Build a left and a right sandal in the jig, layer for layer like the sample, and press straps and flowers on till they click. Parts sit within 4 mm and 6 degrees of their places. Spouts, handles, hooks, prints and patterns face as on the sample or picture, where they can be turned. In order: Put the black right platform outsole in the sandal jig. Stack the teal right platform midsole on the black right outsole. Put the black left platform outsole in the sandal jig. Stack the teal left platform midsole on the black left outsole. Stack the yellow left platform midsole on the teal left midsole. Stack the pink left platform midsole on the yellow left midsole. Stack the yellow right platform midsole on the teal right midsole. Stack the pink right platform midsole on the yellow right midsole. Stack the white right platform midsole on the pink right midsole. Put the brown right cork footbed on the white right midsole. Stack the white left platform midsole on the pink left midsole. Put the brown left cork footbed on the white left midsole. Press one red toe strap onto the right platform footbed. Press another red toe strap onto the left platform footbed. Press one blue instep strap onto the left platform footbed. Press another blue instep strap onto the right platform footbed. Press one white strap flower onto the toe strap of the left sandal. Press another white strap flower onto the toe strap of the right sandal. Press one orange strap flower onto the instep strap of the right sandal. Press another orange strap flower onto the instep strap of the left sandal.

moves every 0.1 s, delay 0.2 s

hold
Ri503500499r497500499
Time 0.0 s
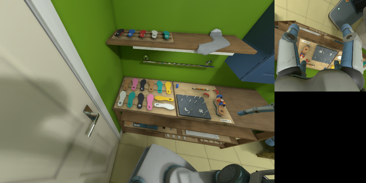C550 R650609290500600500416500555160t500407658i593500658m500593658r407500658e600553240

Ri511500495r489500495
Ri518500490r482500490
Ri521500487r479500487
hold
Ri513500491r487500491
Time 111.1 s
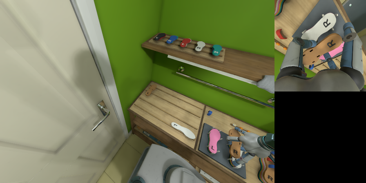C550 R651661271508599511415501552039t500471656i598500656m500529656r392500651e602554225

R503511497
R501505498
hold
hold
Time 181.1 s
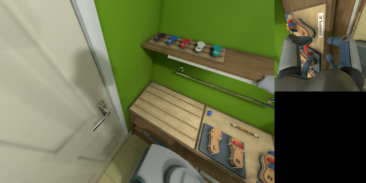C550 R662677224539570559413550498071t500454657i543500657m500543657r454500657e618568182

R499517501r509501498
R500513500t500504499i499500500m500499500r506501499
R500509500i502500500m500502500r505501499
R500505500t500502500i503500501m500503501r503501500
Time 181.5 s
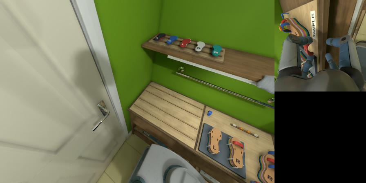C550 R662685224540569561414551499065t500455657i537500656m500538656r456500657e624575178

R500503500i504500501m500504501r503501500
Rt500501500i501500500m500501500r502501500
Rt500501500i498500500m500498500r501500500
Rt500498499i500500499m500500499r499500499
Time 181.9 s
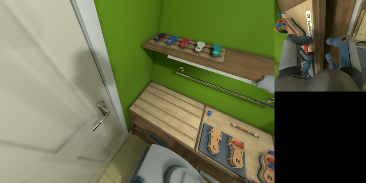C550 R662688224540569561414551499068t500454657i540500657m500541657r455500658e625576177

Rt500496500i503500500m500503500r496500500
Rt500489500i514500500m500513500r490500499
Rt500489500i514500501m500514501r489500500
Rt500495500i512500501r493500500
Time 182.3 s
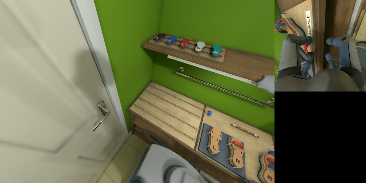C550 R662688224540569560414551499072t500451657i541500656m500542656r452500658e625576177

hold
Rm500503500
hold
R499499499i501500500
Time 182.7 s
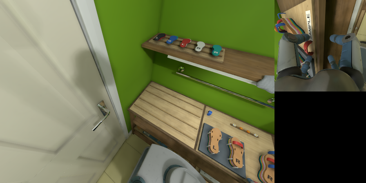C550 R662688224540569560414551499091t500444657i554500658m500554657r444500657e625576177

R498497497
R496494495
R495491493
R495485491
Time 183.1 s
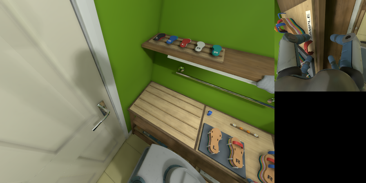C550 R661687224540569560414551499092t500444657i555500658m500555657r444500657e623575176

R495478491
R496472494
R498470498e475477514
R500476500
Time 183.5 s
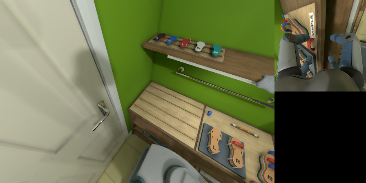C550 R659679220540569560414551499092t500444657i555500658m500555657r444500657e615567179

R499488500
hold
hold
hold
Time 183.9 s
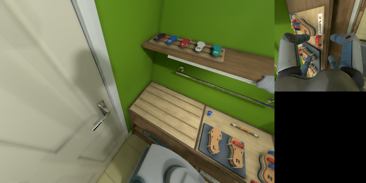C550 R659671220540569560414550499092t500444657i555500658m500555657r444500657e609562182

R502496502494494496500t500512500i488500500m500488500r512500500
R503493504488487493500
R503494506483481490500t500512500i488500500m500488500r512500500
R504496506480476489500t500507500i493500500m500493500r508500500
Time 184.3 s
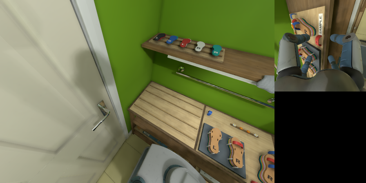C550 R659670220539571559416553491082t500450657i551500658m500551657r449500658e608560187

R505497507478473489500t500504499i494500499m500495499r506500499
R505498508478472489500t500504500i495500500m500496500r505500500
R504499508480471490500t500501500i498500500m500499500r501500500
R504500507480470492500t500503500i495500499m500495499r505500499
